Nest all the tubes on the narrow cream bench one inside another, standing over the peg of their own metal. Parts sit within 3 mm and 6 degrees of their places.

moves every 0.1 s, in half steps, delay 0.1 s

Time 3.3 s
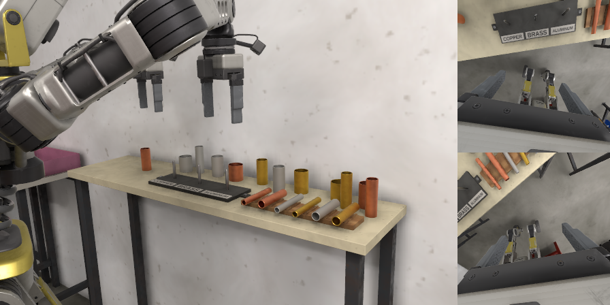C513 R494534464500600500549500413110e478490395 L444536536500600500549500413110e389500579

hold
B502500505
B508500517
B516500534
R502502505 B523501549
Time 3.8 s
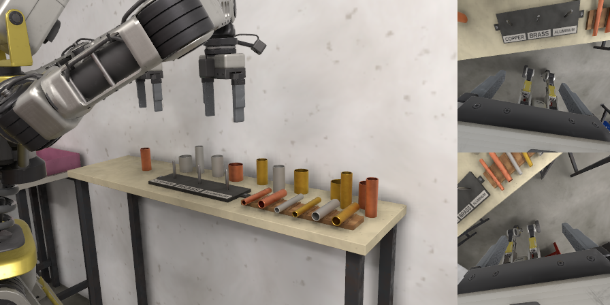C513 R495534469500600500552500415110e481490397 L443536539500600500552500415110e388500580

L500502504 B528502560
B531502567
B531502569
B530502566
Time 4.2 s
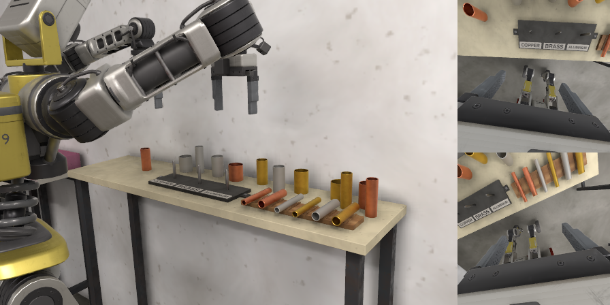C513 R502535502500600500569500427110e504490431 L436536559500600500569500428110e372500588

B527502559
B522501548
B515500533
B507500516
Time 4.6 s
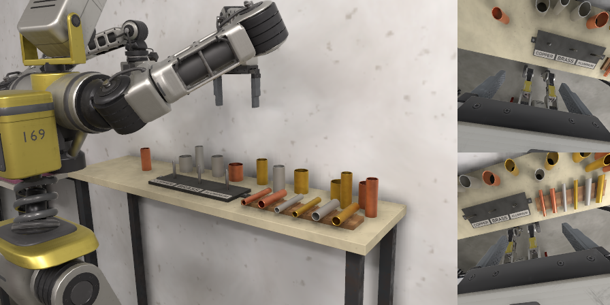C513 R503535526500600500579500438110e515490455 L429536573500600500579500439110e362500592

R500498496 L502498497
R500498496
hold
hold
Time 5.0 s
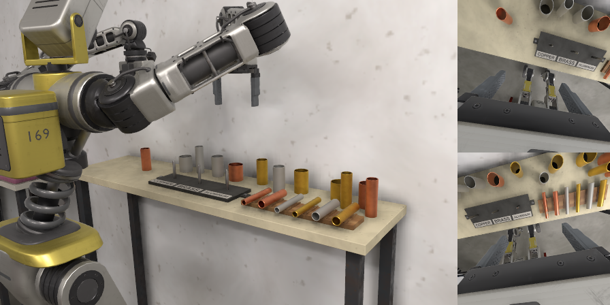C513 R502534526500600500579500439110e515490456 L429536573500600500579500439110e361500592

hold
hold
R502512492504500497495
R503528483507500495479
R507552467512500491500
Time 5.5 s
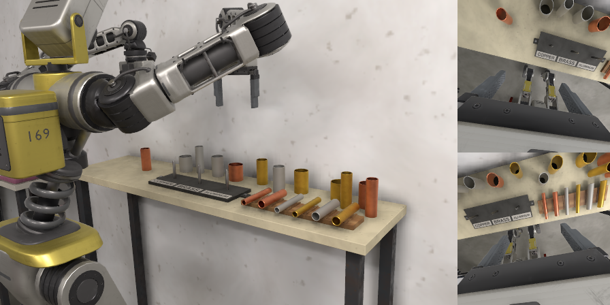C513 R503537525502600503579500439089e516492453 L429536573500600500579500439110e361500592

R509572455517502486483
R511584447520502484500
R511588447520500484482
R510592453521500482500
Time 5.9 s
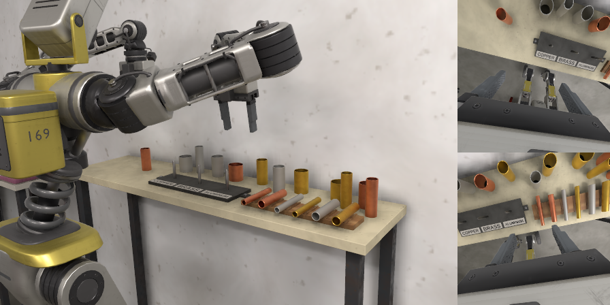C513 R505554514513598517579500438054e519504436 L429536573500600500579500439110e361500592

R509598464523502483482
R507600479523502483500e490554444
R506600490521500482488
R504588497519500483500
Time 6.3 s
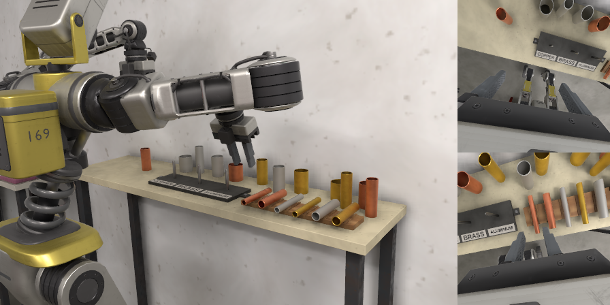C513 R507576509526591532578500437024e517516424 L429536573500600500579500439110e361500592

R503574499516500488500
R502546501510500494500
R502524501504500497500
hold
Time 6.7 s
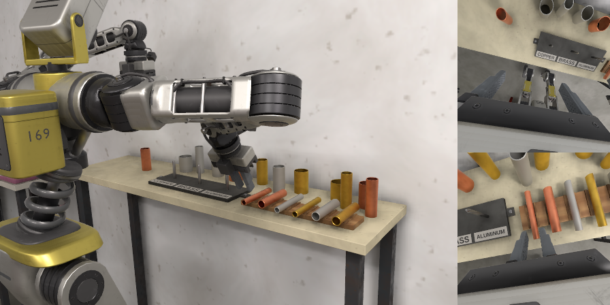C513 R507587509531587539578501437024e517521423 L429536573500600500579500439110e361500592

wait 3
R500500500
hold
hold
R500510500
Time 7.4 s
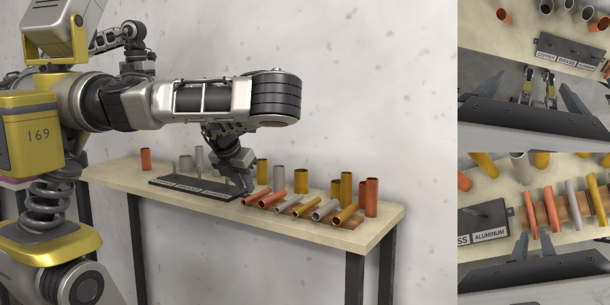C513 R507587509531587539578500437024e517521423 L429536573500600500579500439110e361500592

R500522500e503512504
R500536500e503518506 Le500504500
R501542498
R501532498
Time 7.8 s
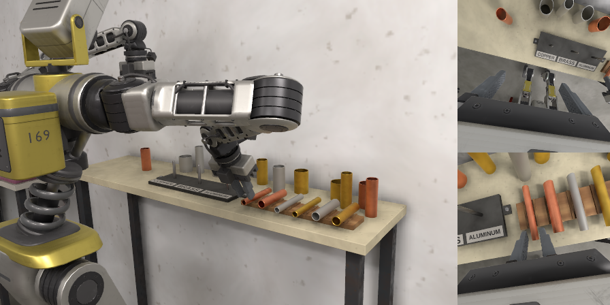C513 R507594509531587539578500437024e518523425 L429536573500600500579500439110e361500592

R498520499
hold
R500504500
hold
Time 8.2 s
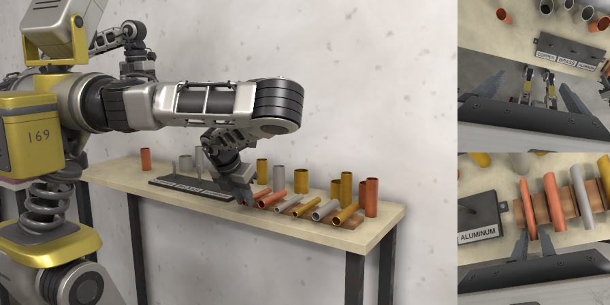C513 R507597508531587539578500437024e518524426 L429536573500600500579500439110e362500592

R500500500500500500476
hold
hold
hold
R500492500
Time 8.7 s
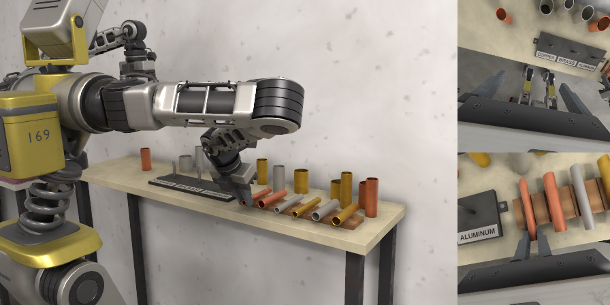C513 R507597508531587539578500437015e518524426 L429536573500600500579500439110e362500592

R500482500
R500464500
R500444500501500498500
R500442500
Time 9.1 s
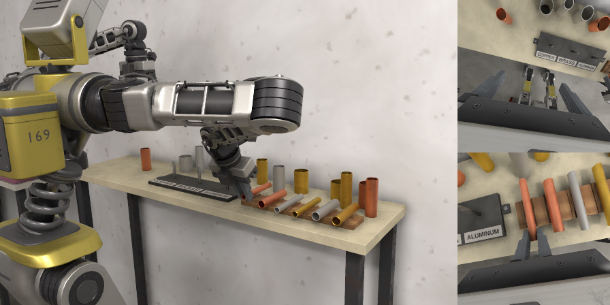C513 R507590508531587539578500437015e517523423 L429536573500600500579500439110e362500592

R502456501
R502474501
hold
R500498500
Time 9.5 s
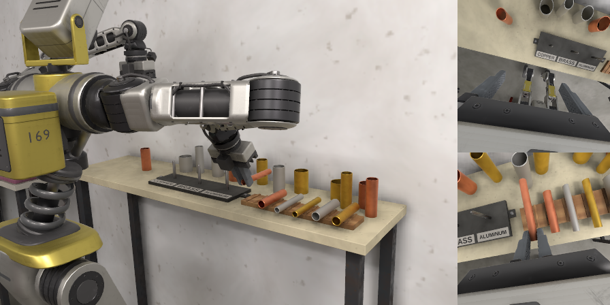C513 R507583509531587539578500437015e516522421 L429536573500600500579500439110e362500592

hold
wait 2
R496494503500502504500 L494502506
R492486507497506510500 L486506513501500498500
R482478520495510518500 L471514523504500497500
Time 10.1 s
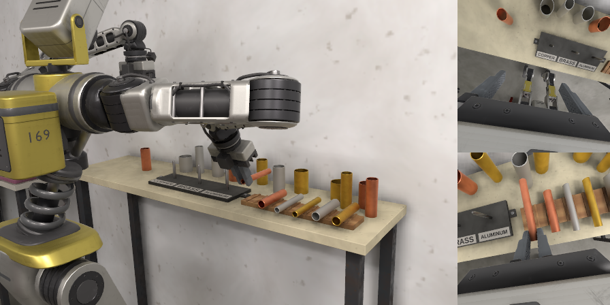C513 R506582509529588537577502436015e517521423 L427537574501600500579500439110e360501592

R471474532494514524500 L462520531505502496500
R463472541492518527500 L452524542505502496500
R460472547491518529500 L444526547506500497500e427522496
R458474547491518532500 L441528549507500495500e423520490
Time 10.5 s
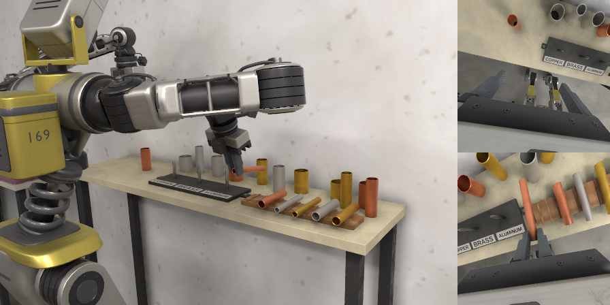C513 R499576517515595529567512427015e521515436 L417542583504600504579500439110e347506592

R455474548491518532500 L441528549507502495500
R456474551492520530500 L442530550507502495500
R456476551492520530500 L442530550507500495500
R456474551491518532500 L444530547506500497500
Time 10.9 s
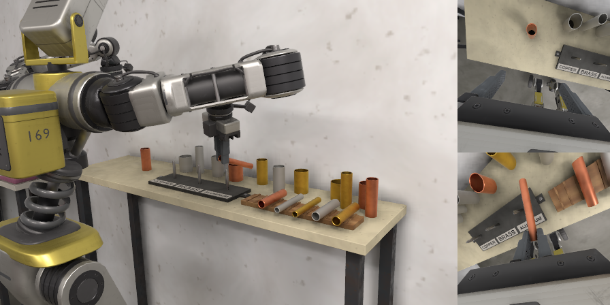C513 R489571528496597522551521417015e522511451 L405548594508599510578500438110e331512588

R456474551491518532500e496486557 L452530542506502497500
R457474552492518530500 L465530531505502496500
R457472552492518530500 L478526520504500497500
R456472551491518532500 L488518509
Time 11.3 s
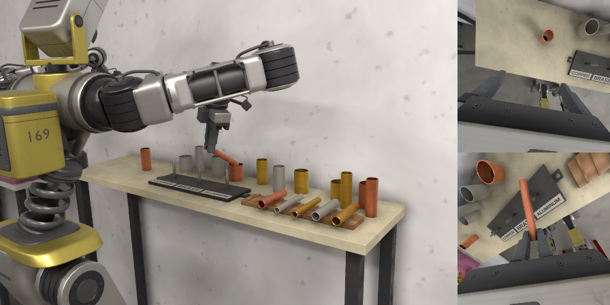C513 R481566538478596518536525410015e521509460 L397554600511599513578500437110e322516585

R456472551491518532500 L498510503
R457472552492518530500
R457472552492520530500
R457472552491520532500e487502543
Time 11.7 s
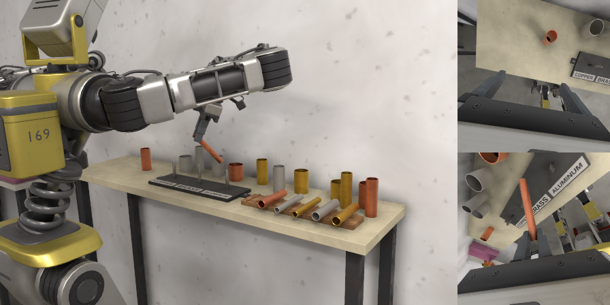C513 R470559551456588516515525404015e519510474 L396556601510599513578500437110e321517584

R456470554491518532500
R456470554492518530500
R457472552492520530500
R460474551491520532500
